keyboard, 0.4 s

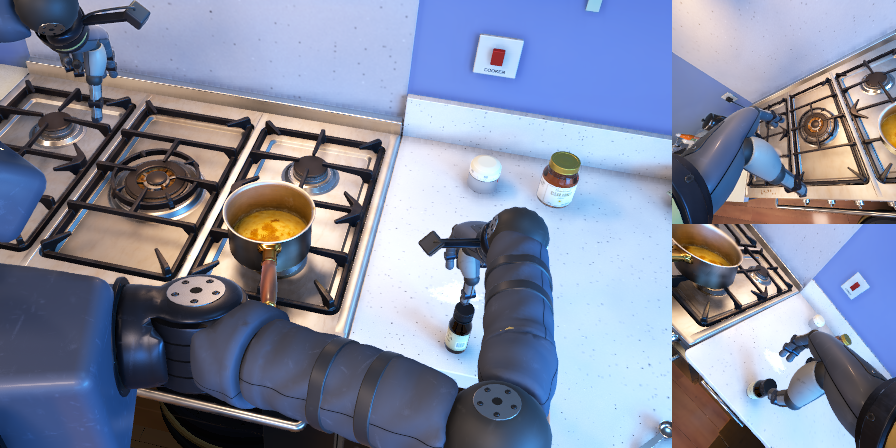R 221 799 718, 0 100 0, -9 0 100, 54, tips 15 13 124, 23 81 125, 6 81 125, -10 40 66, -21 39 60. L -326 611 906, 0 100 0, 9 0 -100, 96, tips 15 12 123, 23 -106 124, 6 -106 125, -10 -40 67, -21 -39 60. Camera 952, 3 69 72, 100 -4 0

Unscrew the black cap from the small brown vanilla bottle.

R> d15 f23 s9
